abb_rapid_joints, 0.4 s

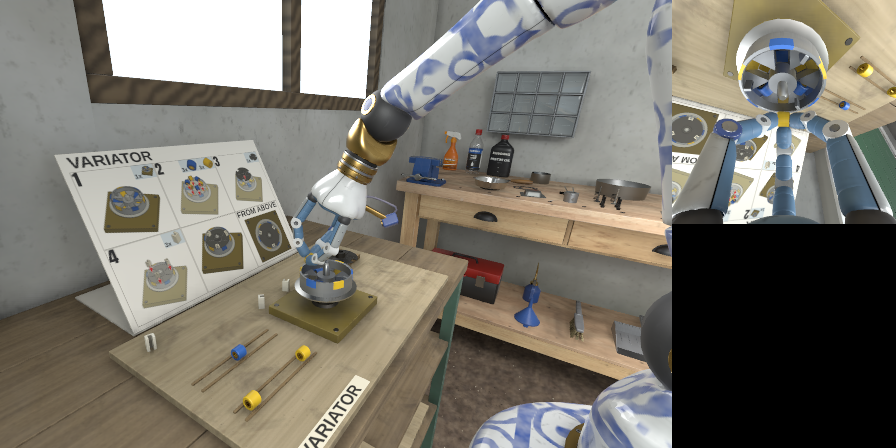R joints 28 13 12 113 25 40 -124, 530 -65 119, 37 22 -90, -3 97 22, 8, tips 0 -15 146, 12 7 146, -6 3 143. Torso joints 482. Base. Camera 218 374 356, 49 -81 -32, -85 -53 5
MoveAbsJ [28.4,12.9,12.2,112.5,25.2,39.7,-123.7], vmax, fine, tool0;
g_MoveTo 7.9;
Set_thumb [0.0,-15.0,145.9];
Set_index [11.8,7.2,145.8];
Set_middle [-6.1,3.4,142.8];
Set_torso [481.9];
Set_base [0.0,0.0,0.0];

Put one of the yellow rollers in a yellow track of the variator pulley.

MoveAbsJ [28.8,13.1,12.3,112.8,25.8,39.2,-124.8], vmax, fine, tool0;
g_MoveTo 0.0;
Set_thumb [0.0,-7.8,142.6];
Set_index [5.8,-2.8,141.8];
Set_middle [-5.1,2.4,142.8];
Set_base [-0.1,-0.2,0.0];
